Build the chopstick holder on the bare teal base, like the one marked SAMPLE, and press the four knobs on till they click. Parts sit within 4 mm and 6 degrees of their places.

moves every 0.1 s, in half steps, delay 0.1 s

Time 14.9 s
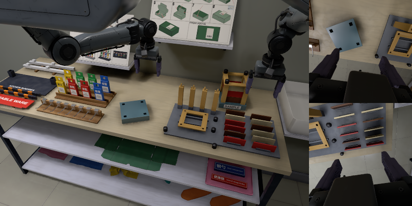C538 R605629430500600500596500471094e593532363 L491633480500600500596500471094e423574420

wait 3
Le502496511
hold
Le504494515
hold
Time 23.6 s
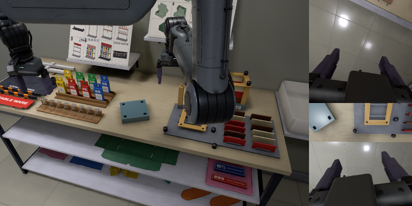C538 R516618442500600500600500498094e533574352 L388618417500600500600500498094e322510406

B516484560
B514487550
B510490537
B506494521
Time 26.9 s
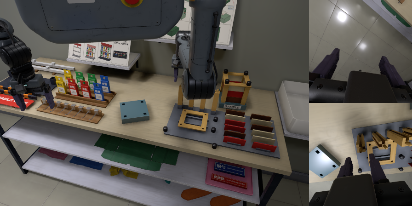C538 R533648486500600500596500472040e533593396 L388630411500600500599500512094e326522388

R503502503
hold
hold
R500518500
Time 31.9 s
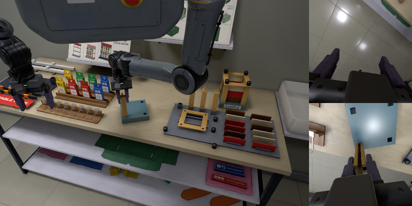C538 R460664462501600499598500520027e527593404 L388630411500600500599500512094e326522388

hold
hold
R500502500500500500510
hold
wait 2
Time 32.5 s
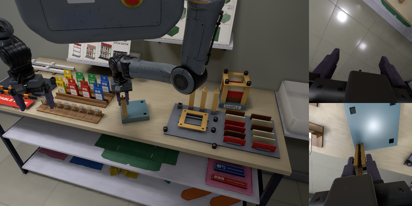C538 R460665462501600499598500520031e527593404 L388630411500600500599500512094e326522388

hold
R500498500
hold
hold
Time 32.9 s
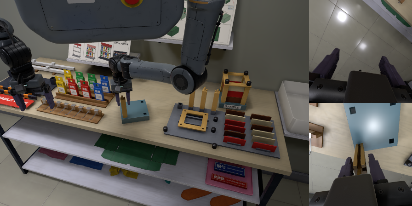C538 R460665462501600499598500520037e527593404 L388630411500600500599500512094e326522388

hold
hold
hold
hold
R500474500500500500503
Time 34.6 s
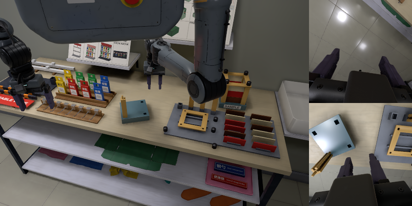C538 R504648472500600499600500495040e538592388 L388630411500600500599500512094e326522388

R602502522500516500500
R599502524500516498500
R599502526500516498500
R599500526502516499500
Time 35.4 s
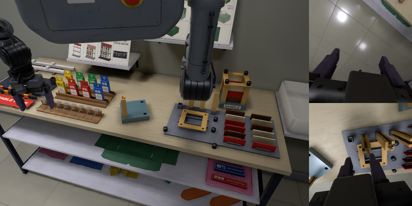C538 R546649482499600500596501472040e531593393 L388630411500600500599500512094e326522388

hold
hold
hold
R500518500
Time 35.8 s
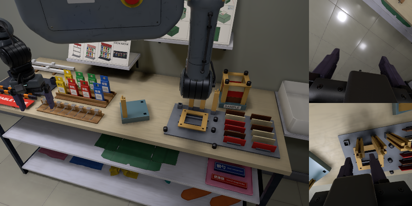C538 R548649483500600500596500471040e531593394 L388630411500600500599500512094e326522388

R500540500
R498552500
R498554501
R498548501
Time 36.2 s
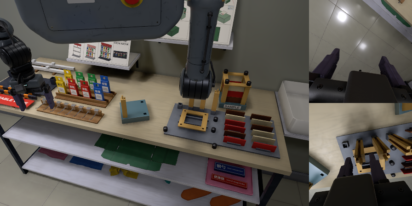C538 R548658483500600500596500471040e531593395 L388630411500600500599500512094e326522388

R500538500
R500522498
hold
hold
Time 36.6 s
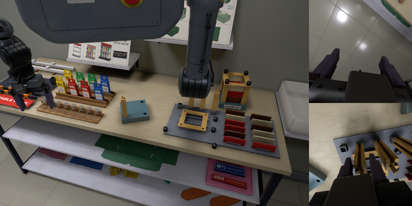C538 R548665483500600500596500471040e530593395 L388630411500600500599500512094e326522388

hold
R500500500500502500460
hold
R500500500500500500500
hold
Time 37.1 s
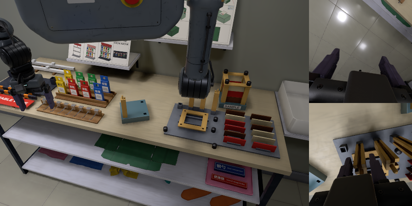C538 R548665482500600500596500470040e530593395 L388630411500600500599500512094e326522388

hold
hold
hold
hold
R500486500
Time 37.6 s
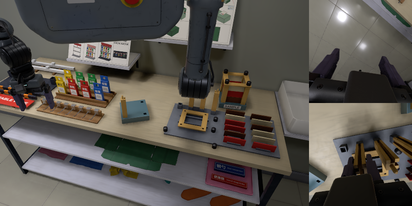C538 R548665482500600500596500471027e530593395 L388630411500600500599500512094e326522388

R500460500
R490436500500498500500
R470420495500494500500
R444434486500486500500
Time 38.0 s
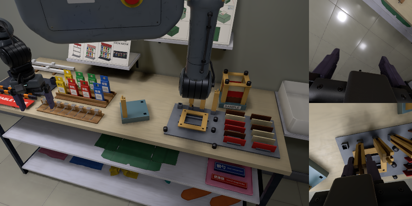C538 R546654482500600500596500472027e531592392 L388630411500600500599500512094e326522388

R419470478498480500500
R401496474498478500500
R395502475500476502500
R395504475500476502500
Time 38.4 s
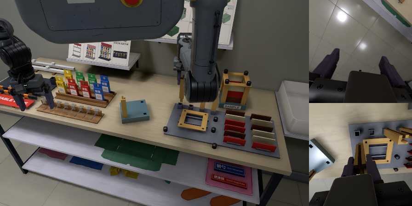C538 R528648478501600500599499487027e535592387 L388630411500600500599500512094e326522388

R395504475500476502500
R397504475500476502500
R395504475500476500500
R396506477502476500500
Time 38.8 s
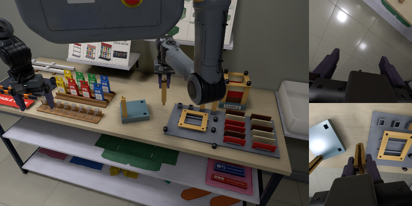C538 R504649472500600500600500505027e539592389 L388630411500600500599500512094e326522388

R403512477500478502500
R426522482500484502500
R463536493
R492536498500498500500
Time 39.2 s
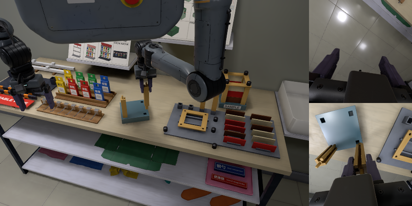C538 R486653467500600500598500519027e538592394 L388630411500600500599500512094e326522388

hold
hold
R502500500
hold
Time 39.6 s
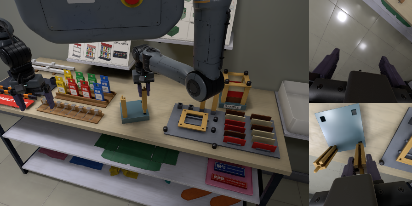C538 R486656467500600500598500520027e538592394 L388630411500600500599500512094e326522388

R500506500
R500512502
R500520502
R502526500
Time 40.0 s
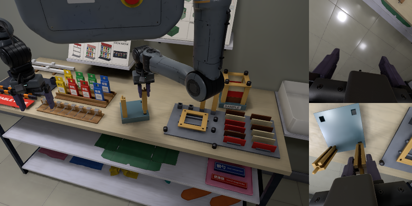C538 R486658467500600500598500519027e538592394 L388630411500600500599500512094e326522388

R502530500
R500532500500498500500
R500526500
hold
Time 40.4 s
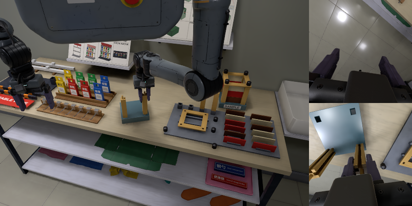C538 R486665467500600500598500520027e537593395 L388630411500600500599500512094e326522388

hold
hold
R500500500
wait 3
R500500500500500500510
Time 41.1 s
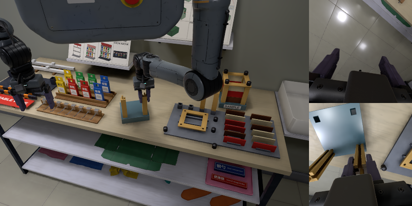C538 R486665468500600500598500520027e537593395 L388630411500600500599500512094e326522388

hold
hold
hold
hold
hold
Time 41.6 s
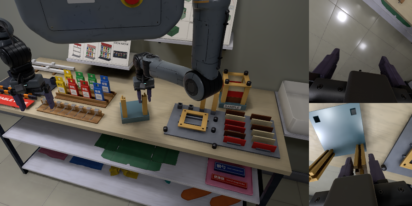C538 R486665468500600500598500520037e537593395 L388630411500600500599500512094e326522388

hold
hold
hold
R500476498500500500503
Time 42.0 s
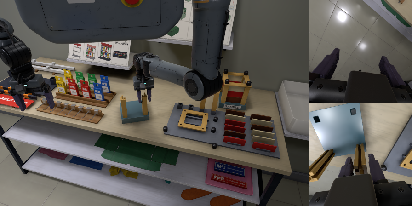C538 R486665468500600500598500520037e537593395 L388630411500600500599500512094e326522388

R504450499
R516428502500504500500
R532420506500506500500
R560446508500512500500
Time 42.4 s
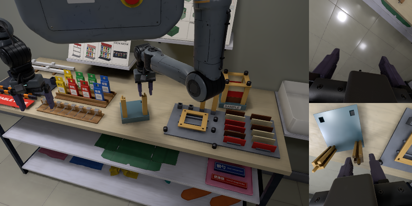C538 R491649468500600500599500517040e539592392 L388630411500600500599500512094e326522388

R587478513500516500500
R602496512500518500500
R601500514500520500500
R601502514500520500500
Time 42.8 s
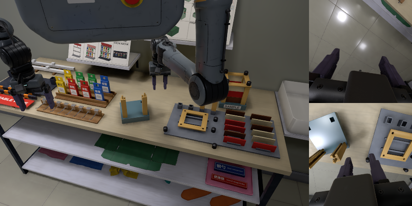C538 R510648471499600500600501505040e538591384 L388630411500600500599500512094e326522388

R601502514500518498500
R601502514500518498500
R603502517500520500500
R601502516500520500500
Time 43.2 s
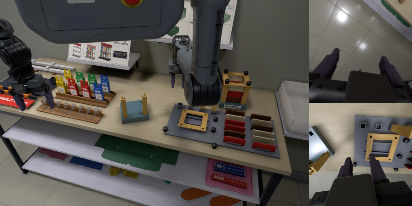C538 R536648474499600500599501488040e532591383 L388630411500600500599500512094e326522388

R601502514499518498500
R601500516499518498500
R597500515500518498500
R577500512500516498500
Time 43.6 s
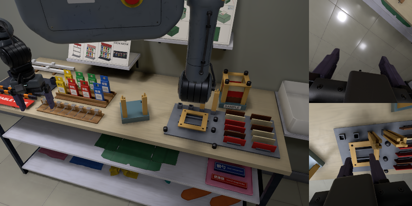C538 R555649477500600500597500476040e529592390 L388630411500600500599500512094e326522388

R556502507500512500500
R530500505
hold
hold
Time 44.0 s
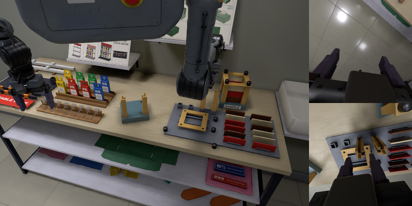C538 R562649478499600500596501471040e530593394 L388630411500600500599500512094e326522388

hold
R500520500
R500540500
R498552500500502500500
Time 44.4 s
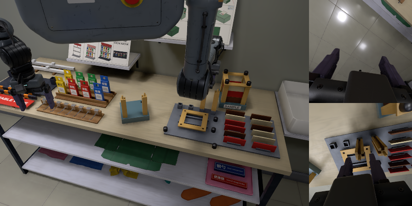C538 R562653478500600500596500471040e530593394 L388630411500600500599500512094e326522388

R498554500
R500550500
R500540500
R500522500
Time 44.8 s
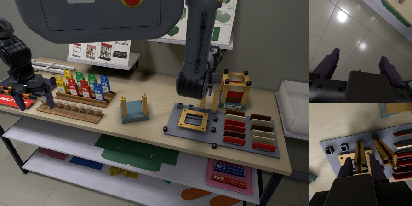C538 R562664478500600500595500470040e529593396 L388630411500600500599500512094e326522388

hold
hold
hold
R500500500500500500460
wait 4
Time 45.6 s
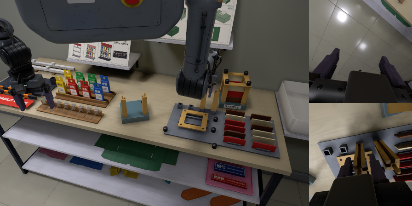C538 R562665478500600500595500470040e529593396 L388630411500600500599500512094e326522388

hold
hold
hold
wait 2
Re510500494
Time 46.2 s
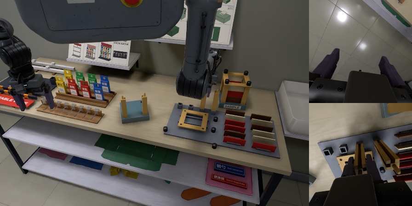C538 R562665478500600500595500470027e529593396 L388630411500600500599500512094e326522388

hold
hold
Re513500499
R500486500
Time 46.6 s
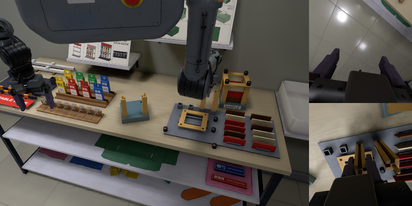C538 R562665478500600500595500470027e532593395 L388630411500600500599500512094e326522388

R503460497
R487436501500504500500
R468422503500510498500
R441436504500516500500
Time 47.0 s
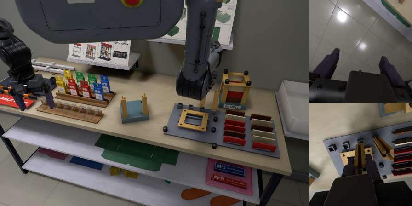C538 R559652478500600501594500467027e528593394 L388630411500600500599500512094e326522388

R412470507498524501500
R394496512498530500500
R390504511500532500500
R391506509501532502500
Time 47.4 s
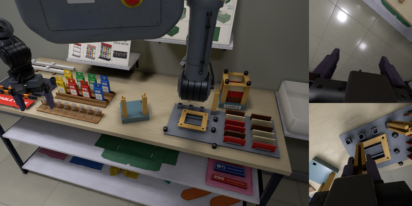C538 R535648481500600500583500445027e531592390 L388630411500600500599500512094e326522388

R389506510501532502500
R389506510500532500500
R390504511500530500500
R390504511500530502500
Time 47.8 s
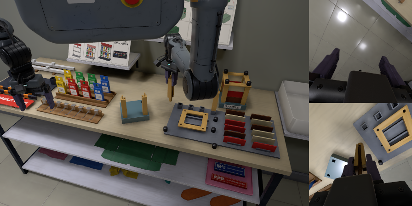C538 R513650482501600500570499429027e535593395 L388630411500600500599500512094e326522388

R389506510500532502500
R389506510500532500500
R390504511502532500500
R390504511501532502500
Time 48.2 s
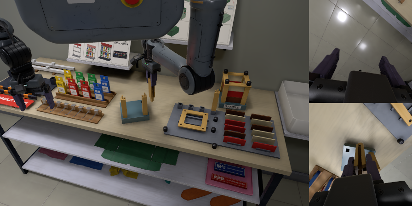C538 R489651485501600500550500414027e531593406 L388630411500600500599500512094e326522388

R390504511500530502500
R390504511500530500500
R390504511500532500500
R405510508500528500500
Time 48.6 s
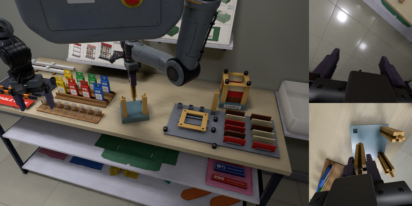C538 R465652487500600500528500404027e519590417 L388630411500600500599500512094e326522388

R437522505500516500500
R468526503501508502500
R490514500
hold
